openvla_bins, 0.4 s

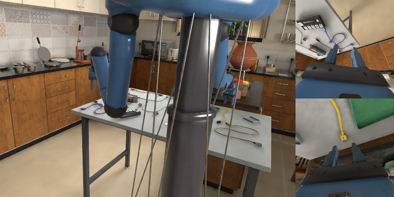R 599 29 1671, 22 80 56, -73 -24 64, 44. L -290 -66 1298, -18 71 68, -96 2 -28, 44. Base. Camera 556, 6 -95 -30

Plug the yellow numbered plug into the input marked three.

134 148 141 128 126 129 88 128 128 128 128 128 128 119 128 128 128
